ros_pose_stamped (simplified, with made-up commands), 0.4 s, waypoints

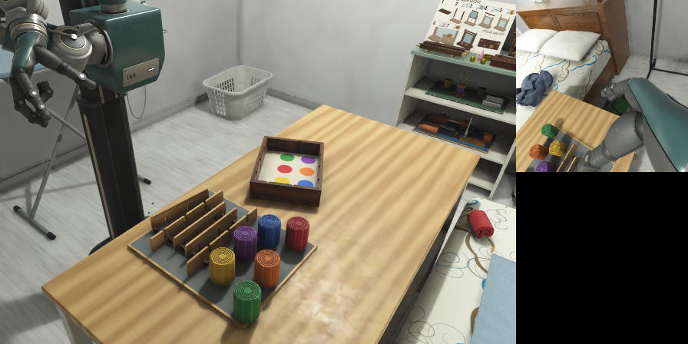R 390 -374 384, 71 26 -65, 21 -96 -15, 96, tips 15 -12 123, 23 104 125, 6 106 125, -10 40 68, -22 39 61. Base. Camera 1047 -714 689, -47 68 -56, 81 59 4
pose: {position: {x: 0.3897, y: -0.3737, z: 0.3840}, orientation: {x: -0.907, y: -0.068, z: -0.400, w: 0.115}}
gripper: {position: 0.0960}
thumb: {thumb_x: 0.0151, thumb_y: -0.0121, thumb_z: 0.1230}
index: {index_x: 0.0232, index_y: 0.1044, index_z: 0.1247}
middle: {middle_x: 0.0061, middle_y: 0.1061, middle_z: 0.1253}
ring: {ring_x: -0.0097, ring_y: 0.0398, ring_z: 0.0681}
little: {little_x: -0.0216, little_y: 0.0385, little_z: 0.0612}
base: {forward: 0.0000, left: 0.0000, turn_left: 0.000}

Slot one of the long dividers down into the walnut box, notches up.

pose: {position: {x: 0.3895, y: -0.3741, z: 0.3856}, orientation: {x: -0.907, y: -0.068, z: -0.400, w: 0.114}}
gripper: {position: 0.0651}
thumb: {thumb_x: 0.0151, thumb_y: 0.0082, thumb_z: 0.1242}
index: {index_x: 0.0237, index_y: 0.0833, index_z: 0.1257}
middle: {middle_x: 0.0060, middle_y: 0.0859, middle_z: 0.1253}
ring: {ring_x: -0.0098, ring_y: 0.0398, ring_z: 0.0662}
little: {little_x: -0.0214, little_y: 0.0389, little_z: 0.0600}
